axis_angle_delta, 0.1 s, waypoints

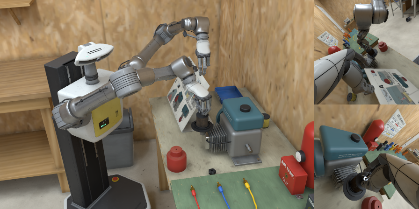R 581 148 230, 0 0 -100, 97 -23 0, 9, tips 16 35 134, 26 59 136, 7 61 135, -11 44 71. L 463 376 325, 0 0 -100, -57 82 0, 65, tips 12 -10 134, 25 -91 135, 7 -92 135, -11 -44 71. Base. Camera 1143 -1070 1045, -48 72 -50, 85 53 -5

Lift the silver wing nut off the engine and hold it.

right position: 0.0 0.0 0.0; rotation: -0.01 0.01 1.00 9.4; gripper: 0.0; thumb: 0.2 1.4 -0.4; index: -0.2 -0.5 -0.2; middle: 0.0 -0.6 -0.2; ring: 0.0 0.0 -0.5
left position: 0.0 0.0 0.0; rotation: 0.62 -0.37 0.69 0.2; gripper: 6.6; thumb: 0.0 0.0 0.0; middle: 0.0 0.0 0.0; ring: 0.0 0.0 0.0
base: 0.0 0.0 0.0
